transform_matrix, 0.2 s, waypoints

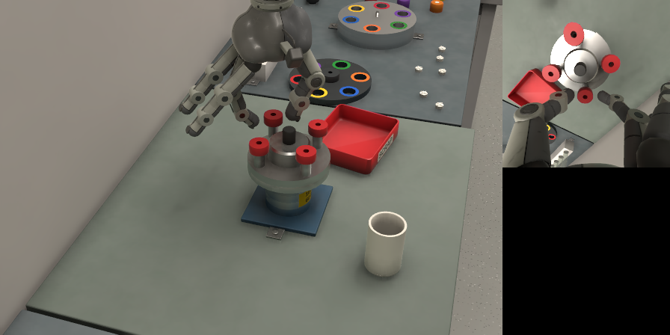R 582 -129 151, 0 0 -100, 84 54 0, 41, tips 0 -34 176, 30 125 157, 0 31 178, -30 125 157. Camera 325 706 711, 26 -75 -61, -95 -31 -2
matrix: -0.543 0.839 0.004 0.582 0.839 0.543 -0.001 -0.129 -0.003 0.002 -1.000 0.151; gripper: 0.041; thumb: 0.000 -0.034 0.176; index: 0.030 0.125 0.157; middle: 0.000 0.031 0.178; ring: -0.030 0.125 0.157

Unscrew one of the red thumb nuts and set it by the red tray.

matrix: -0.542 0.840 0.004 0.582 0.840 0.542 -0.001 -0.130 -0.003 0.002 -1.000 0.151; gripper: 0.040; thumb: 0.000 -0.031 0.176; middle: 0.000 0.029 0.178
